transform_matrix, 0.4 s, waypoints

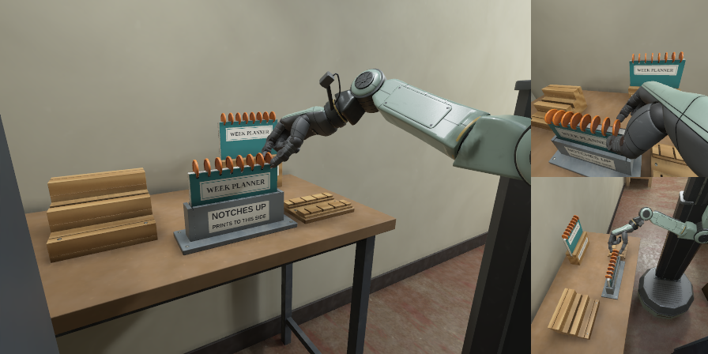R 225 -463 972, 66 -8 -75, -3 -100 8, 20, tips 22 29 149, 20 83 150, 8 54 76, -13 52 68. Base. Camera 556 127 1112, -45 -85 -27, -88 47 -1
matrix: 0.753 -0.035 0.657 0.225 0.027 -0.996 -0.083 -0.463 0.657 0.081 -0.750 0.972; gripper: 0.020; thumb: 0.022 0.029 0.149; index: 0.020 0.083 0.150; middle: 0.008 0.054 0.076; ring: -0.013 0.052 0.068
base: 0.000 0.000 0.000

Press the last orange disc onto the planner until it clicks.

matrix: 0.753 -0.035 0.657 0.224 0.027 -0.996 -0.084 -0.463 0.657 0.081 -0.749 0.972; gripper: 0.024; thumb: 0.023 0.026 0.149; index: 0.020 0.085 0.150; middle: 0.008 0.053 0.077; ring: -0.013 0.051 0.068
